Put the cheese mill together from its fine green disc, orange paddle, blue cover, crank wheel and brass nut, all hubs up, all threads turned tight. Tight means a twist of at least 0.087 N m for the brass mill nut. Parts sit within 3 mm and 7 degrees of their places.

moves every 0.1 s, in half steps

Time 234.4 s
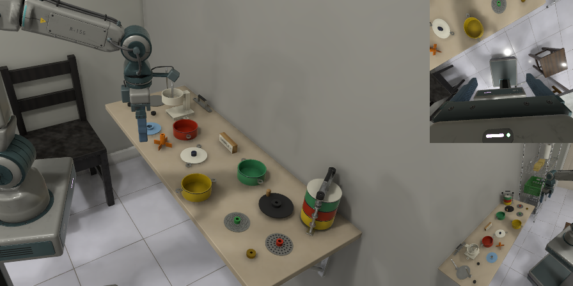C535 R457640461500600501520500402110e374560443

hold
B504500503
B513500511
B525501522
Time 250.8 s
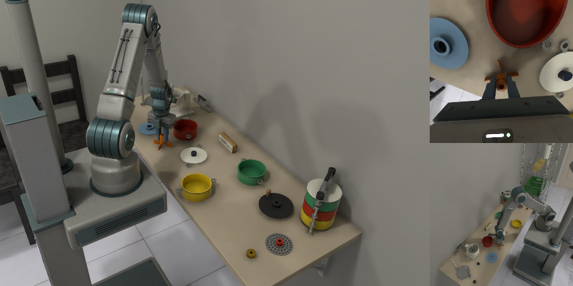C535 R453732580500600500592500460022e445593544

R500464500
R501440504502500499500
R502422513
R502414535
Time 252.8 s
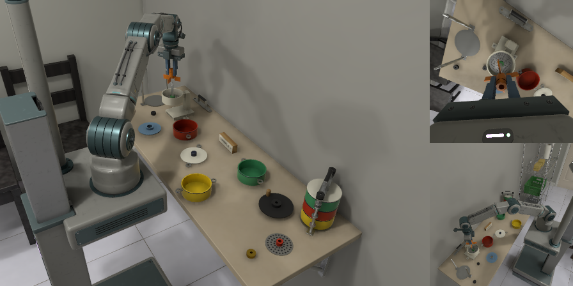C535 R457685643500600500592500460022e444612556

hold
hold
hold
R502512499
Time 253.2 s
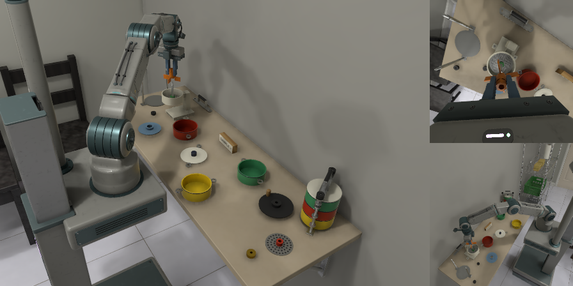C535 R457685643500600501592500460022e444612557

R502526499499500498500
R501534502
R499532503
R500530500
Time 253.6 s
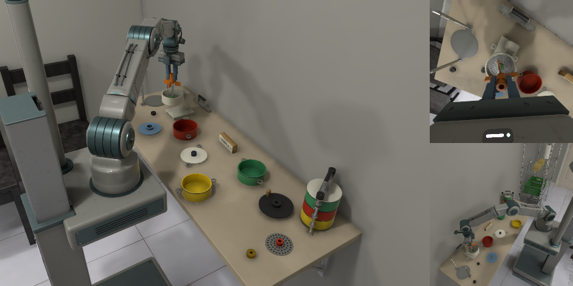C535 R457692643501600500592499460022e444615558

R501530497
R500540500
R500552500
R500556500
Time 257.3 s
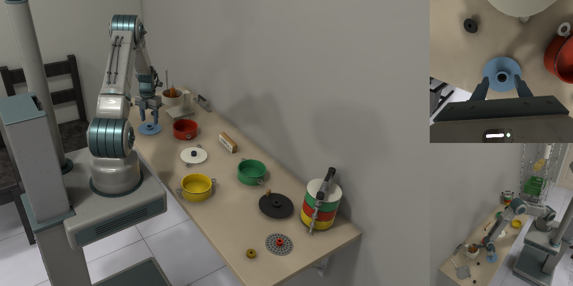C535 R434730611500600500592500460056e432605553

R499526491
R497528492
R498524497
R499516498
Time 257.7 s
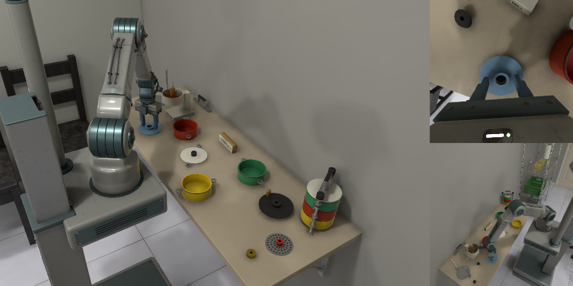C535 R434736610500600499592500460056e432608555

R500506500
hold
hold
R500500500500500500469
hold
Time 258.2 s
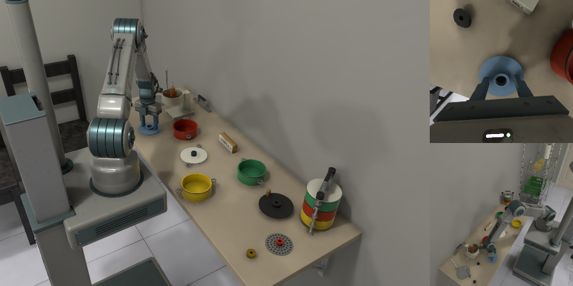C535 R434736610500600500592500460056e432608555

hold
hold
R500490500
R500472500
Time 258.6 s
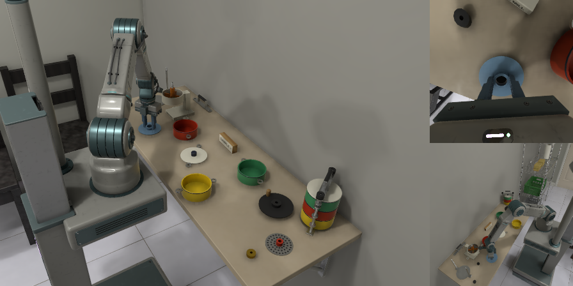C535 R434736610500600499592500460034e432608555

R501446502
R505418504502502499500
R512402514
R521398527500500500500
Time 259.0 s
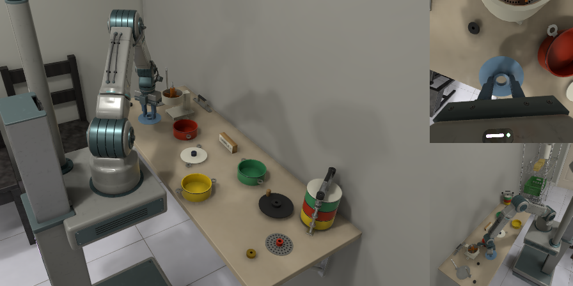C535 R435720611500600501591500459034e432599549

R532402541
R539406551
R541412557
R543416560
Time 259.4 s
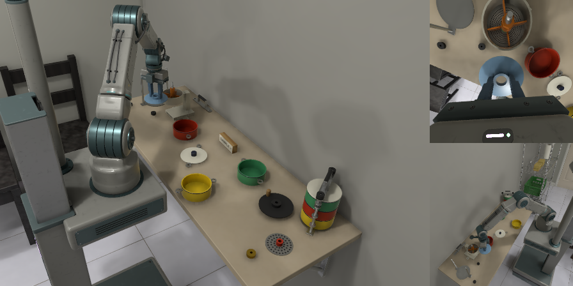C535 R442700621500600500591500460034e436595546

R545428564
R548448567
R546470565
R542490559
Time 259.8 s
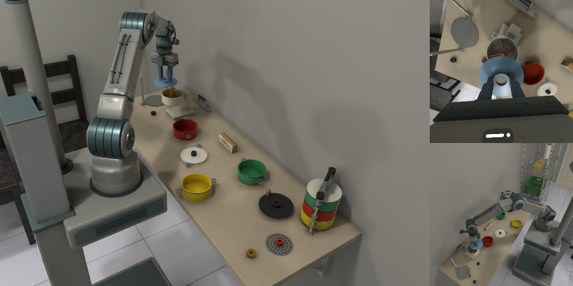C535 R451689634500600500591500460034e441604552

R533502545
R522508529
R511506517
hold
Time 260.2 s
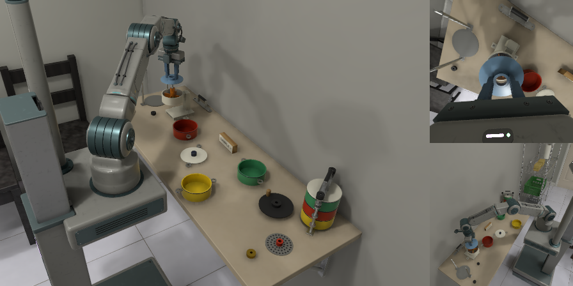C535 R457689643500600500591500460034e444613557

hold
hold
R500514500
R500528500
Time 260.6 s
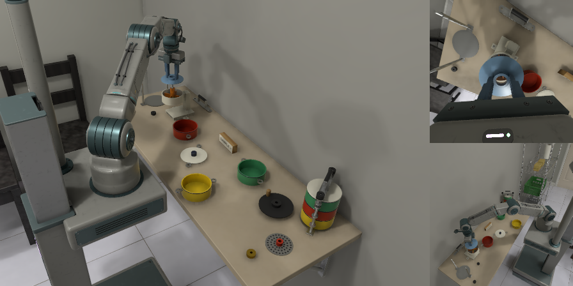C535 R457690643500600500591500460034e444614557

R500540500
R500544500
R500540500
R500532500
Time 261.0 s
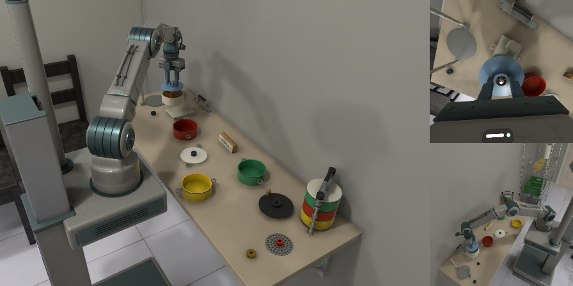C535 R457698643500600500591500460034e444617559

R500532500
R499536498
R500532500
R500522500
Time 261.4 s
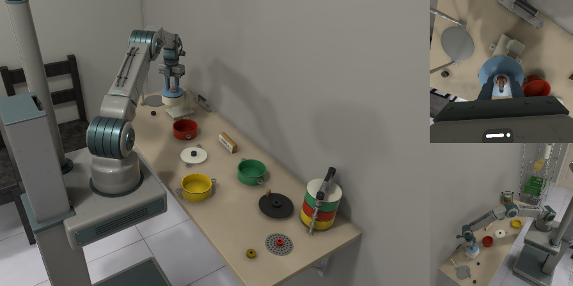C535 R457706643500600500591500460034e444620560

R502510499
hold
hold
R500502500500500500518
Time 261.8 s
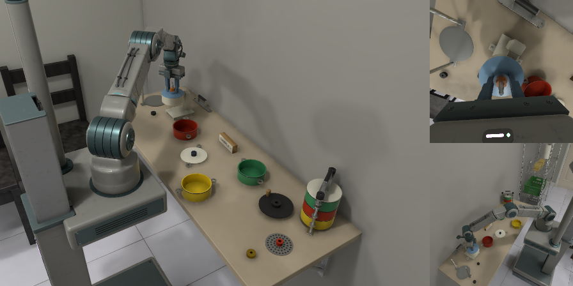C535 R457707643500600500591500460035e444620560

hold
R500502500
hold
R500496500
R500480500
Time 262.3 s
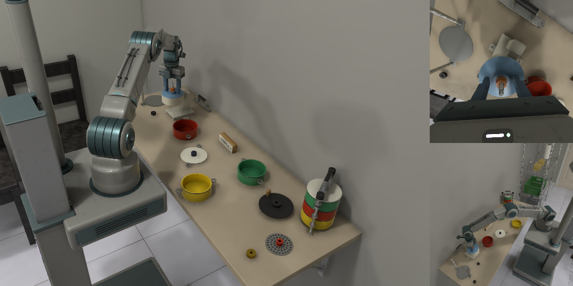C535 R457707643500600500591500460052e444620560

R501458497
R508432490500492500500
R516418477498484501500
R537442448498480501500
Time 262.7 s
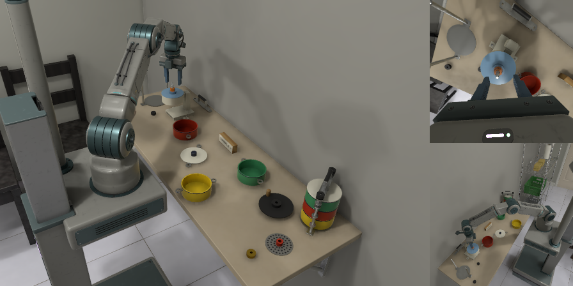C535 R460693640500600500594500467052e445613557

R554476420500480500500
R564498406500480500500
R566502405500480500500
R566504405498480501500e527444448
